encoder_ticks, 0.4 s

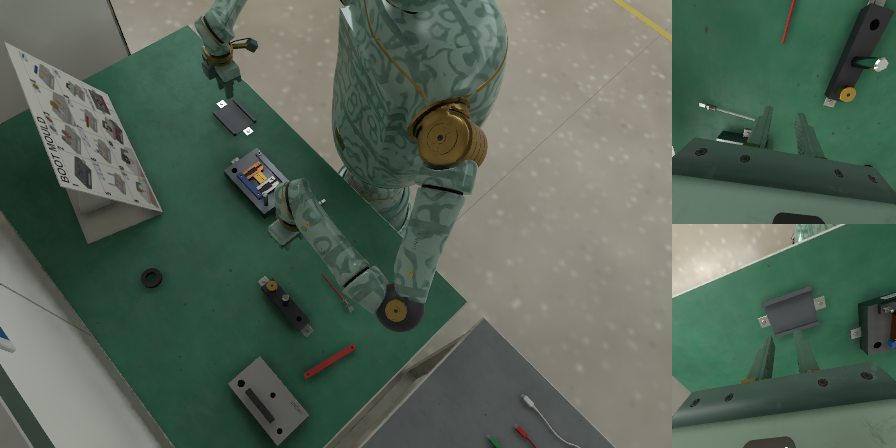R joints 43 58 -54 121 102 -116 77, 369 -276 113, -1 -1 -100, -28 96 0, 28. L joints 51 49 -69 128 98 -116 43, 334 194 103, 0 0 -100, 92 39 0, 32. Torso joints 372. Base. Camera 495 605 1162, -23 -36 -90, -93 35 10
2538,2706,1435,3430,3208,729,2919,28,2626,2609,1259,3501,3161,726,2541,32,372,0,0,2048

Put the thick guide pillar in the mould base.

2539,2705,1434,3430,3208,728,2920,28,2631,2746,1349,3416,3222,799,2296,32,372,0,0,2048
